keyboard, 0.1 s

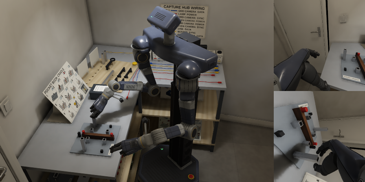R -349 1139 1298, -68 73 10, -15 -1 -99, 31, tips 15 24 124, 24 70 125, 6 70 125, -10 41 64, -21 39 58. L -135 1063 927, -45 80 38, 86 28 43, 96, tips 15 12 123, 23 -106 124, 6 -106 125, -10 -40 66, -21 -39 60. Base. Camera 1260, -3 60 80, 100 5 0

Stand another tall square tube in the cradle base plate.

R> a1 r12 w11 e1 z7
